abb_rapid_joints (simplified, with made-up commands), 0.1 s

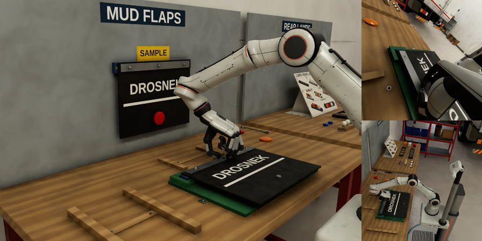R joints -5 42 74 -58 117 113, 620 -42 40, 1 0 -100, -81 -59 -1, 7, tips 22 46 155, 26 85 156, 9 63 91, -14 60 81, -32 58 73. Torso joints 508. Base. Camera -71 893 460, 68 -70 -23, -72 -70 1
MoveAbsJ [-4.8,42.5,74.3,-57.5,116.6,113.4], v10, fine, tool0;
g_MoveTo 6.8;
Set_thumb [22.3,46.2,154.8];
Set_index [26.1,85.1,156.0];
Set_middle [9.4,63.4,90.9];
Set_ring [-14.0,59.6,80.5];
Set_little [-32.1,58.4,72.9];
Set_torso [507.8];
Set_base [0.0,0.0,0.0];

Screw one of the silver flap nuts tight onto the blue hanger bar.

MoveAbsJ [-4.7,42.4,74.4,-57.5,116.6,113.4], v10, fine, tool0;
g_MoveTo 6.3;
Set_thumb [22.5,46.2,154.8];
Set_index [25.3,85.3,156.0];
Set_middle [9.4,62.4,97.4];
Set_ring [-14.0,58.6,85.5];
Set_little [-31.1,57.9,76.9];
Set_base [0.0,0.1,0.0];
